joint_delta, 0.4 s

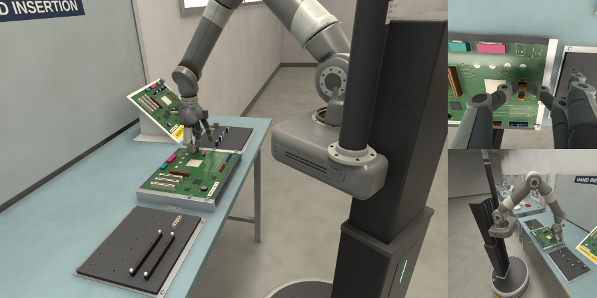R joints -3 42 15 106 -28 40 75, 575 140 78, 0 0 -100, 56 -83 0, 14, tips 0 -20 176, 30 101 174, 0 18 178, -30 95 176. Torso joints 860. Base. Camera -322 658 575, 72 -53 -45, -61 -79 -6

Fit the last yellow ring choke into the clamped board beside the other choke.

R516507511499509495487486t500507498i500506495m500491497r500500500 B500500500
